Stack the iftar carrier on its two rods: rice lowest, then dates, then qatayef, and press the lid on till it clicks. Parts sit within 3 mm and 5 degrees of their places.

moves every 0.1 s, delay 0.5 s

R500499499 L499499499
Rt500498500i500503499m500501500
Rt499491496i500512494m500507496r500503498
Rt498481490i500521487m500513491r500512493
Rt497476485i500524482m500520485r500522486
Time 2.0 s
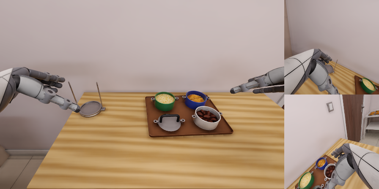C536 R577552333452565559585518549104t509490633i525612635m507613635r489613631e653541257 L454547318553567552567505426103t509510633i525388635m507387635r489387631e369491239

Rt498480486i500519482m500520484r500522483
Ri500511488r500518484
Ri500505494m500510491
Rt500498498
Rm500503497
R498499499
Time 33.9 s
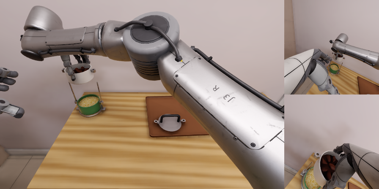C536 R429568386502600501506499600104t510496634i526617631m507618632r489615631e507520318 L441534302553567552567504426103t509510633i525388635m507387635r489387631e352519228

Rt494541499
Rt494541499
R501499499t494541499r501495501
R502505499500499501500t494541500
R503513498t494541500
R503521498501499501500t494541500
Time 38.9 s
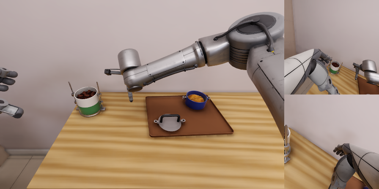C536 R490598390500600502504498600104t507475626i525628625m506627626r489628622e568522333 L440534302554567552567504426103t509510633i525388635m507387635r489387631e352520227

R557506504e539504483
R557505504e538503481
R556505503e536504480
R556505503e534504479
R557505503e531504479
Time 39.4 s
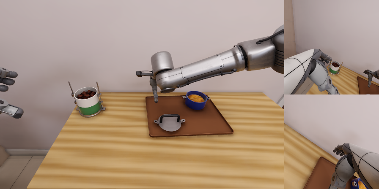C536 R519601392500600501504499600104t507475626i525627626m506627626r489628622e592522327 L440534302553567552567504426103t509510633i525388635m507387635r489387631e351520227

R556506503499501500500e528504479
R554505503e524503480
R551504503
R542503503
R530502502
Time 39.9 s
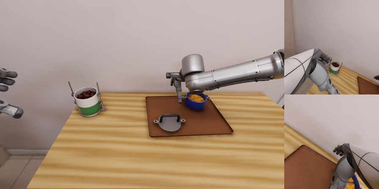C536 R549604395500600501504499600104t507475626i525627626m506627626r489628622e613524316 L440535302553567552567504426103t509510633i525388635m507387635r489387631e351520227

R516501500
hold
R500499499
hold
hold
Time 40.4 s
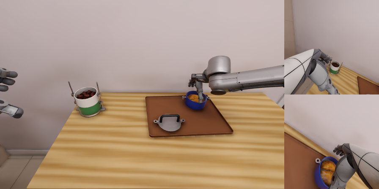C536 R574607396500600500505500600104t507475626i525627626m506627626r489628622e625526305 L440534302553567552567505426103t509510633i525388635m507387635r489387631e351520227

hold
R499499499
hold
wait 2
R500509499
R499518500
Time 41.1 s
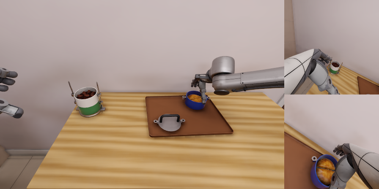C536 R576607396500600500505500600104t507475626i525627626m506627626r489628622e627526304 L440534302553567552567504426103t509510633i525388635m507387635r489387631e351520227

R499520500
R500515499
R501509498
R501505498e498500502
R500502499e497499503
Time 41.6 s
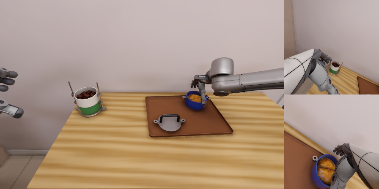C536 R576610396500600500505500600104t507475626i525627626m506627626r489628622e627527304 L440534302553567552567505426103t509510633i525388635m507387635r489387631e351520228

hold
hold
hold
Rt500501500i500497502m500498501r500498502
Rt501504501i500494504m500495504r500494504
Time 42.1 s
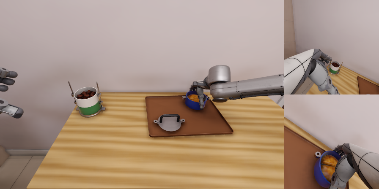C536 R576616396500600500505500600104t507475626i525627626m506627626r489628622e627531306 L440534302553567552567505426103t509510633i525388635m507387635r489387631e351520227

Rt501504501i500494504
Rt501504501i500494503m500495503r500494504
Rt500504502i500499500m500494503r500495503
Rt500504502m500495503r500495503
Rt500504502m500501500r500494503
Rt500504502i500501500m500501499r500495503
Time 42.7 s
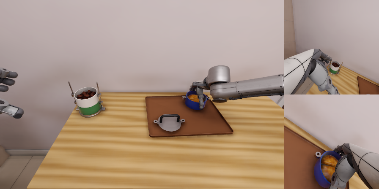C536 R576616396500600500505500600104t507478627i525623629m506624629r489624625e626531306 L440535302553567552567504426103t509510633i525388635m507387635r489387631e351520227

Rt500504503r500495502
Rr500500499
Rt501505502r500500499
Rt501507502
Rr500501500
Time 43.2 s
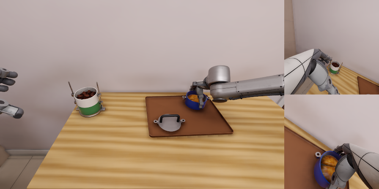C536 R576616397500600500505500600104t508484629i525622629m506621631r489616630e626531306 L440535302553567552567504426103t509510633i525388635m507387635r489387631e351520227

hold
Rt499504501i500494503m500497501r500499500
Rt500523503i499484505m500492502r500496501
Rt501541501i499476506m500487502r500494502
Rt501545499i499475505m500486501r500494502
Rt500543499m500486501r500493502
Rt500542499r500492502
Rt500542499r501493502
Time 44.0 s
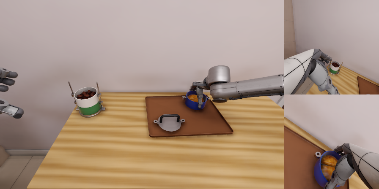C536 R576616396500600500505500600104t509492633i525622629m506621631r489617629e626531306 L440535302553567552567504426103t509510633i525388635m507387635r489387631e351520227

Rt500542499r501494501
Rt500542499r501495501
R500498499t500543499
R500496499t500543499r501493502
R500491500t500543499
R500484500t499543499
R500475499t499543499r501495501
R500469498t499543499
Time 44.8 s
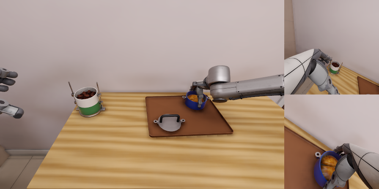C536 R576616397500600500505500600104t510496634i526617631m506618631r489615630e626531306 L440535302553567552567504426103t509510633i525388635m507387635r489387631e351520228

R500466499t499542499
R500468500t499542499r501494501
R500475500t499542499r501493502
R500483499t499542499m500485502e497490499
R500490499t499542499r501492502
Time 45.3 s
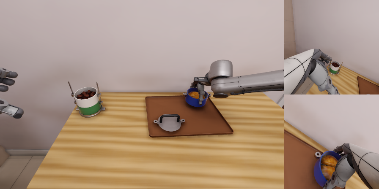C536 R576609396500600500505500600104t510497634i526618631m507619631r489615630e627528305 L440535302553567552567504426103t509510633i525388635m507387635r489387631e351520227

Rt499542499r501495501
Rt499542499
Rt499542499
R498497499t499542499r500494501
R493487498t499542499i497478505
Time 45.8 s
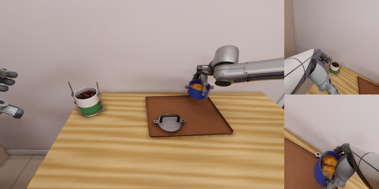C536 R576597397500600500505500600104t510497634i526618631m507619631r489615630e627521302 L440535302553567552567504426103t509510633i525388635m507387635r489387631e351520227

R485477498t499542499r501493502
R471472497t499542499r501492502
R457473496t499542499e479485514
R449477495t498542499r501494501e473485518
R445481495t498542499e469487521
R444485494t498542499e468490522
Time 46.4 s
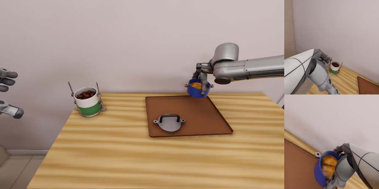C536 R574594396500600500505500600104t510497634i526618631m507619631r489615630e626520302 L440535302553567552567504426103t509510633i525388635m507387635r489387631e351520227

R444487494t498542499r501492502e465491522
R445488494t498542499e463492521
R445488495t498542499e460492520
R444488495t498542499e458492519
R444488495t498542499r501493501e456493518
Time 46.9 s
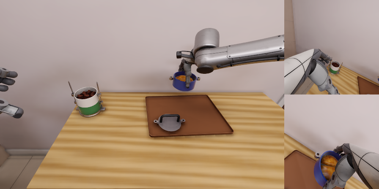C536 R550582395500600500505500600104t510497634i525618631m507619631r489615630e616513308 L440535302553567552567504426103t509510633i525388635m507387635r489387631e351520227

R444489494t498542499e454494516
R445489494t498542499e453495514
R445488494501499500500t498542499r502492502e452496512
R445488495t497542499e451496509
R444488495t497542499i498479505e448498507
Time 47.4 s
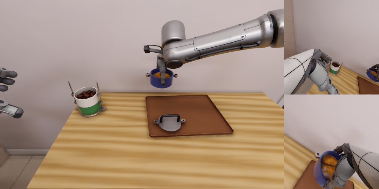C536 R521577393500600500505500600104t510497634i525618631m507619631r489615630e597508319 L440534302553567552567504426103t509510633i525388635m507387635r489387631e351520227

R445489494t497542499e448500505
R446489494t497542499e446501503
R446488494501500500500t497542499
R445488495t497542499
R445489495t497542499
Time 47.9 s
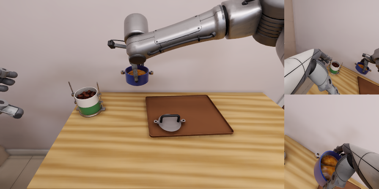C536 R491572391501600500504500600104t510497634i525618631m507619631r489615630e573505325 L440535302553567552567504426103t509510633i525388635m507387635r489387631e352520227

R445490494t497542499e441509491
R446492494t497542498e439511487
R446493494t497542498
R450497495t497542499m500484502
R462504496501500500500t497542499
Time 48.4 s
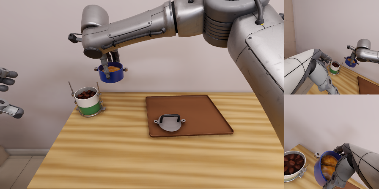C536 R462567389501600500505500600104t510497634i526618631m507619631r489615630e545505326 L440535302553567552567504426103t509510633i525388635m507387635r489387631e352520227

R476509497t497542499
R490507499t497542499
R499501500t497542499
Rt497542499
Rt497542499
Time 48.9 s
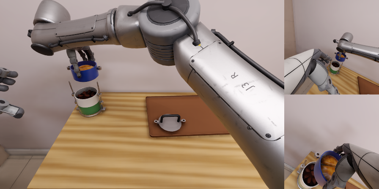C536 R434565386501600499505501600104t510497634i526618631m507619631r489615630e515513319 L440535302553567552567504426103t509510633i525388635m507387635r489387631e352519228

Rt497542499
Rt497542499
Rt497542499
R503498498t497542499
Rt497542499
